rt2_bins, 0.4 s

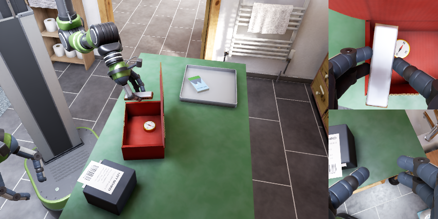R 665 -148 196, 57 22 -79, 42 -90 5, 34, tips 0 -26 145, 12 25 147, -12 25 147. L 496 267 141, 28 38 -88, 77 -64 -4, 23, tips 0 19 144, 12 -21 146, -12 -22 146. Base. Camera 1093 -84 737, -56 44 -70, 62 79 0

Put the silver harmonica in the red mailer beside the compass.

0 128 128 128 128 128 128 185 128 128 128 128 128 128 128 128 128 181 103 112 128 128 142 238 128 128 128 128 128 128 128 128 128 128 128 128
